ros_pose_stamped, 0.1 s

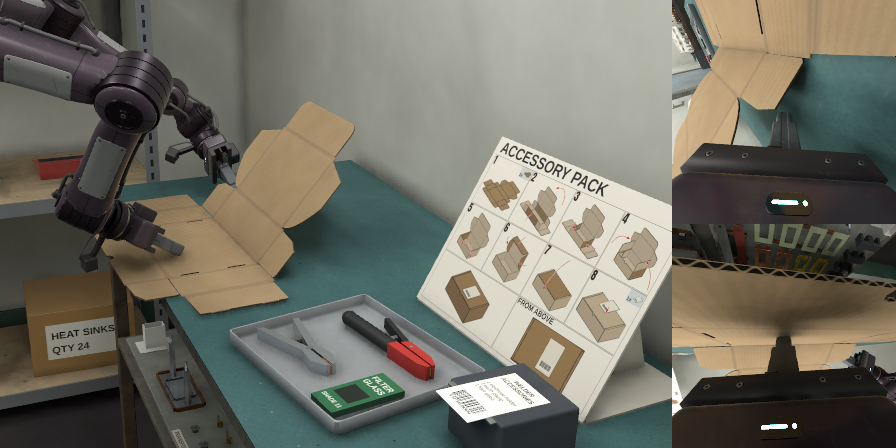R 426 1 18, 76 32 -57, -41 91 -3, 0. L 589 259 29, 31 -76 -57, 9 62 -78, 0. Base. Camera 269 -1602 660, 26 90 -35, 96 -27 1
right_pose: {position: {x: 0.4262, y: 0.0011, z: 0.0178}, orientation: {x: -0.190, y: 0.866, z: 0.084, w: 0.455}}
right_gripper: {position: 0.0000}
left_pose: {position: {x: 0.5894, y: 0.2589, z: 0.0287}, orientation: {x: -0.027, y: 0.886, z: -0.433, w: 0.163}}
left_gripper: {position: 0.0000}
base: {forward: 0.0000, left: 0.0000, turn_left: 0.000}

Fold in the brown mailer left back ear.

right_pose: {position: {x: 0.4242, y: -0.0003, z: 0.0103}, orientation: {x: -0.194, y: 0.869, z: 0.081, w: 0.447}}
left_pose: {position: {x: 0.5852, y: 0.2615, z: 0.0261}, orientation: {x: -0.020, y: 0.895, z: -0.416, w: 0.161}}
left_gripper: {position: 0.0012}
base: {forward: -0.0001, left: -0.0001, turn_left: 0.000}
